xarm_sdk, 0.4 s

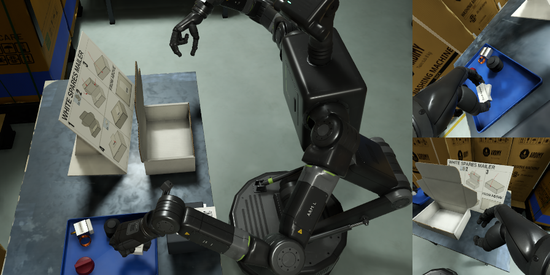R 413 -285 961, 0 58 -82, 100 0 0, 29, tips 15 25 124, 24 69 125, 6 69 125, -10 40 66, -21 39 60. L 605 356 811, 3 5 -100, -98 17 -2, 45, tips 15 -17 124, 23 -77 125, 6 -77 125, -10 -40 61, -21 -40 55. Base. Camera 467 879 1852, -7 -65 -76, -99 10 0
right.set_servo_cartesian([413.3, -284.5, 961.1, -179.9, -35.3, 90.0])
right.set_gripper_position(260)
right.move_thumb(15.0, 24.8, 123.9)
right.move_index(23.6, 69.4, 125.2)
right.move_middle(5.9, 68.9, 124.9)
right.move_ring(-9.9, 40.4, 66.3)
right.move_little(-20.7, 38.9, 59.7)
left.set_servo_cartesian([605.4, 355.6, 810.6, -178.9, 3.0, -100.0])
left.set_gripper_position(397)
left.move_thumb(15.2, -17.0, 124.3)
left.move_index(23.3, -76.7, 125.2)
left.move_middle(6.4, -77.1, 125.0)
left.move_ring(-9.8, -40.4, 61.2)
left.move_little(-20.8, -39.8, 54.9)
base.move(0.0, 0.0, 0.0)

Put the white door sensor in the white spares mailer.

right.set_servo_cartesian([413.2, -284.5, 961.1, -180.0, -35.3, 90.1])
right.set_gripper_position(262)
right.move_thumb(15.1, 24.5, 123.9)
right.move_index(23.6, 69.2, 125.2)
right.move_middle(5.9, 69.0, 124.9)
right.move_ring(-9.9, 40.4, 66.4)
right.move_little(-20.6, 39.1, 59.5)
left.set_servo_cartesian([605.4, 356.2, 866.1, -179.0, 3.0, -99.9])
left.set_gripper_position(269)
left.move_thumb(16.3, -33.9, 121.3)
left.move_index(22.5, -67.0, 123.4)
left.move_middle(6.2, -68.1, 123.0)
left.move_ring(-9.7, -41.3, 57.6)
left.move_little(-20.7, -39.6, 52.4)
